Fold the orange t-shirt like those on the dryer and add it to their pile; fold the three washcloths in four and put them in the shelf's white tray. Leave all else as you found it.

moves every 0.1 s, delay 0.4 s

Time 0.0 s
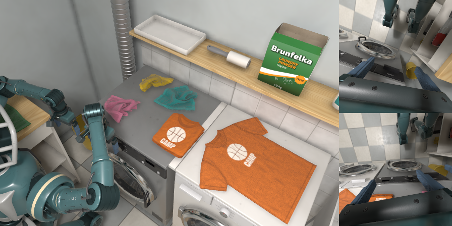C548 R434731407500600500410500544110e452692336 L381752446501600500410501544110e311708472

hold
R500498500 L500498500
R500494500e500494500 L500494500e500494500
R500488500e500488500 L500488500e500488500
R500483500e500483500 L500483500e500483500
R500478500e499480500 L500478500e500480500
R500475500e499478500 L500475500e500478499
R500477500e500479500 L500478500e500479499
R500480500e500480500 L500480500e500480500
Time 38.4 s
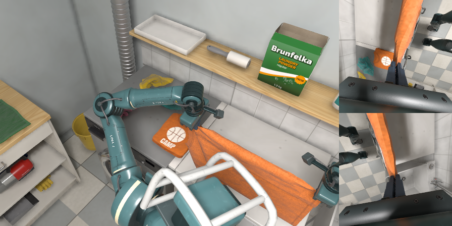C548 R617689339515597520557475578004e640665267 L527689404514597520443525422004e450663403

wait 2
R500500499
R498500497 L498500497
R496500494 L495500494501499500500
R493500490e498498492 L492500490
R490502486 L490502487500500499500
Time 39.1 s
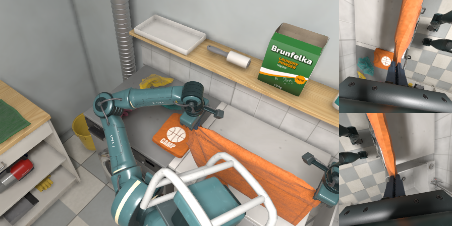C548 R617689339515597520557475578004e640665267 L527689404514597520443525422004e450663403

R488507483 L488507485500500499500
R488512483 L488512485
R493521490 L493520490
R498528498 L498527498500500500500e492508500
R504529505 L504530506
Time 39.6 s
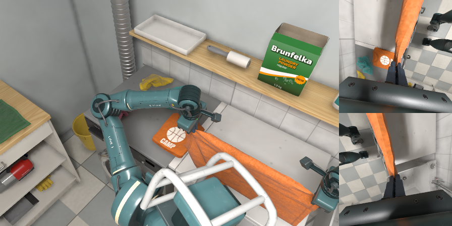C548 R614689335515597520557475578004e639665263 L524690400515597521443526422004e447664402

R508527510 L507527511
R511523515 L511523515
R513521518 L513520518
R514521519 L514521519
R514522518e502505507 L513521518501500499500
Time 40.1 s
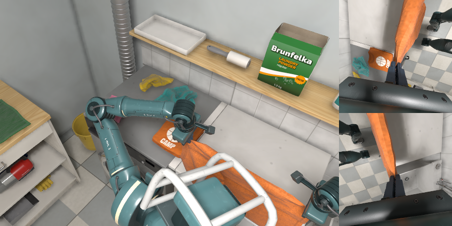C548 R611701331515597520557475578004e641670260 L522701397515597521444526422004e443668402

R513522518501500499500 L513521518
R513521518 L513521517
R513521518 L513522518501500499500
R514521518501500499500 L513521518
R513522518 L513521518e509505505
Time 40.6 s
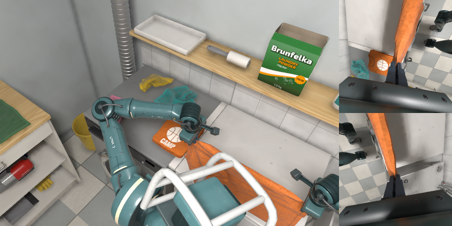C548 R617712340515597520557475578004e643675264 L528712405515597521443526422004e447673406

R513522518 L513521518e510504505
R514521518501500500500 L513521518501500499500e511506505
R513521518 L514521519e511507505
R513522518501500499500 L514521519
R514521519 L513521519501500499500
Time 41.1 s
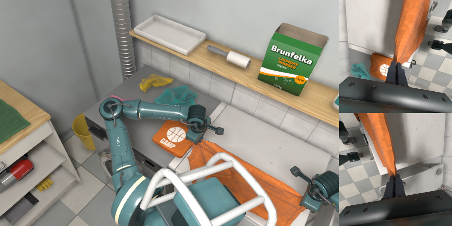C548 R625726351516596521556474578004e644679269 L535725416516596522444527422004e452677409

R513521518501500499500 L513521518
R513521518 L513521518
R514521518501500499500 L514521518501500499500
R513521518502500499500 L514521518
R513522518 L513521518501500499500
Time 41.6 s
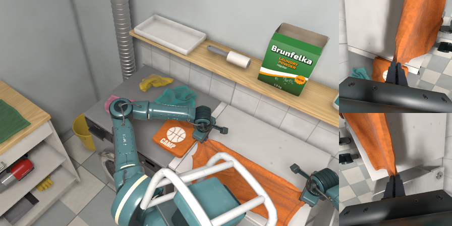C548 R631736360516596522556473578004e645683276 L542736425517596523444528422004e459680412

R513522518e498506514 L513521518502500499500
R513522517501500499500 L512522518
R512522517 L512522517
R512522517501500499500 L513522517501500499500
R513522517502500499500 L513522518e517509501
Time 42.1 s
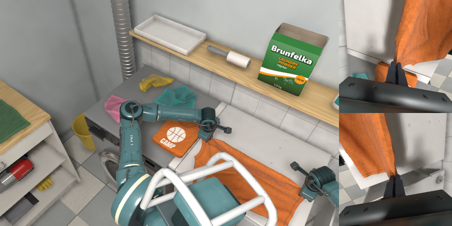C548 R639750370517596524556471577004e644688284 L550749436518595524444530423004e467686414

R514522518 L513522518501500499500e517508500
R513521518 L514521518502500499500
R513521519501500499500 L514521519502500499500
R514520520 L514519520
R515519520502500499500 L515518520501500499500
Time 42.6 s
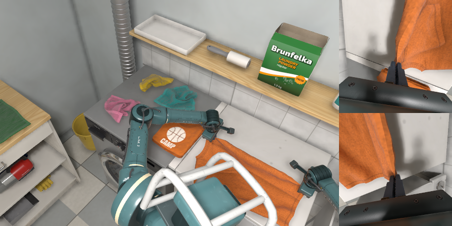C548 R646761379518595525556469577004e643693293 L556760445518595526445532423004e476692415

R515517520 L515517520
R515516520502500499500 L515516521502500498500
R514514521502500498500 L515514521503500498500
R513511518502500498500 L513511518
R511508515 L512508515502500499500
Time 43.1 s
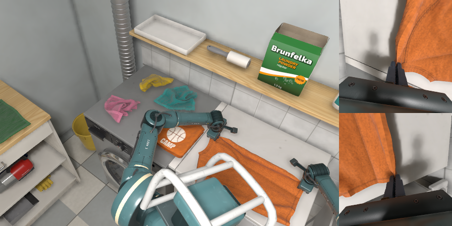C548 R653773389519595526555468577004e638701304 L564772455519594527445533424004e487699414

R508506510501500499500 L508505511
R505503507 L505504507501500499500
R502501504501500499500 L503502504
hold
hold
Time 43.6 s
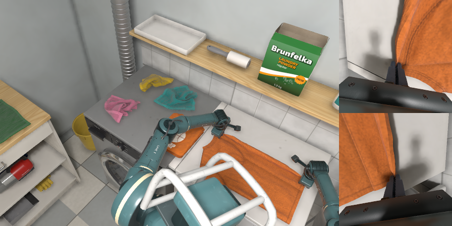C548 R661780400521593529555464576004e631708315 L571780466521593530445536425004e500707410

hold
hold
hold
hold
R501500500500500500519 L500499500500500500518
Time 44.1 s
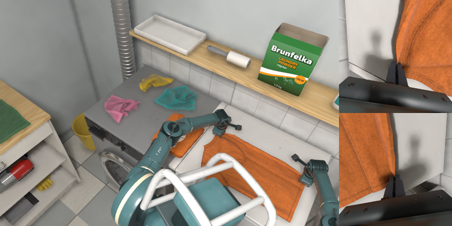C548 R662782402522593530554463575004e629709317 L573781468522593531446538425004e503709409

R501499501 L501498501
hold
R500498501 L501499500
R501498501 L500499501
R501498502 L500499501
L501499500
hold
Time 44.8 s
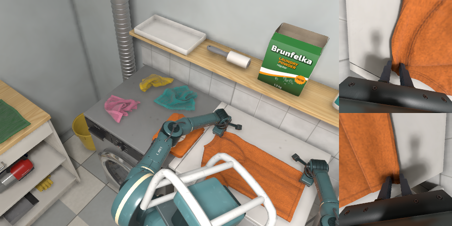C548 R663781403522593530554463575023e629709317 L573780469522593531446538425022e503708409

hold
hold
R500494499500500500512 L499495500500500500514
R500487499 L499488500
R499477499 L499478499
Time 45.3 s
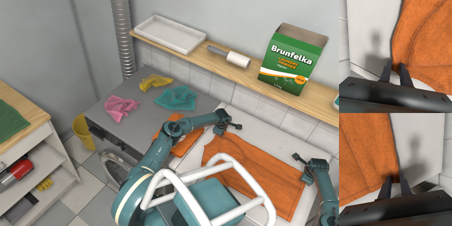C548 R663781403522593530554463575023e629709318 L574780469522593531446538425022e503708409

R498471497500501501500 L497473496499500501500
R494472490497501503500 L493473486496500503500
R488477483494500504500 L490477474494500504500
R485483479494500504500 L487483467494500504500
R485488476495500504500 L486488464495500504500
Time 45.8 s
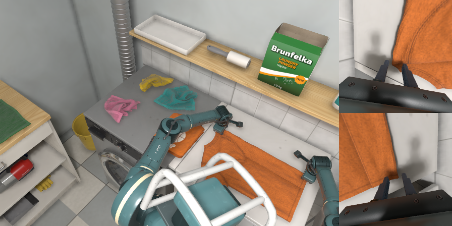C548 R663774403522593530554463575035e630706316 L573773468522593531446538425036e502705410

R484491475495500504500e511487481 L486491462495500504500
R484492475495500503500 L486493462495500504500
R484495475495500503500 L485495462495500504500
R484497475495500504500 L485498462495500504500
R484498476496500504500 L486499462495500503500
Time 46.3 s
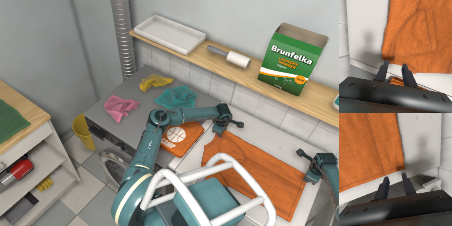C548 R657764394516596523557472578035e636698308 L568763455517596523444528422036e491696413

R485500478496500503500 L485500462495500503500
R485502478495500503500 L485501462495500503500
R485503478496500503500 L485503462495500503500
R486504478496500503500 L485505463496500503500
R486506479496500503500 L484506463496500504500e493498500
